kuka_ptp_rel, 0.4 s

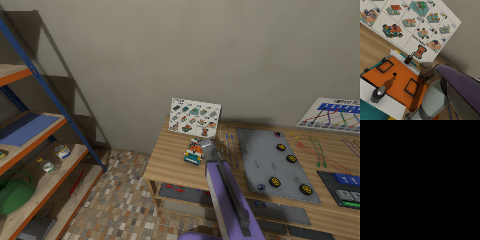R joints -12 76 51 -23 -44 40, 665 98 861, 0 1 -100, 96 -27 0, 87, tips 15 -3 122, 24 98 121, 6 100 123, -8 31 78, -18 32 70. Torso joints 691. Base. Camera 40 186 1680, 75 13 -65, 17 -99 0

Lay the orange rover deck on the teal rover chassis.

GRIP(66.8)
SET_thumb({thumb_x 0.1, thumb_y 4.0, thumb_z 1.0})
SET_index({index_x 0.1, index_y -9.8, index_z 1.8})
SET_middle({middle_x 0.0, middle_y -2.5, middle_z 0.0})
